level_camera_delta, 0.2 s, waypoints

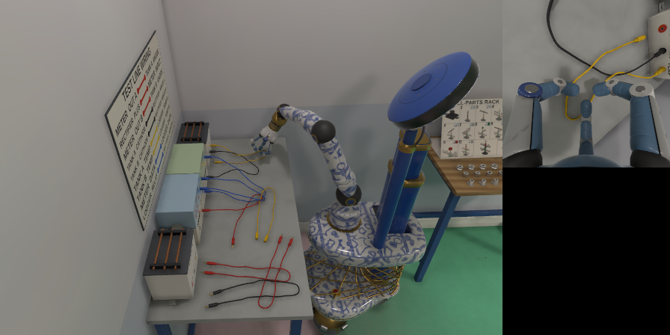R 2 1079 1474, -51 86 -8, -57 -26 78, 23, tips 0 -20 132, 17 9 133, -17 10 133. Base. Camera 1134, -2 63 78, 100 3 0

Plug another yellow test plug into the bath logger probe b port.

R499492500500500500501t500499501i500500500m500500500 B500500500
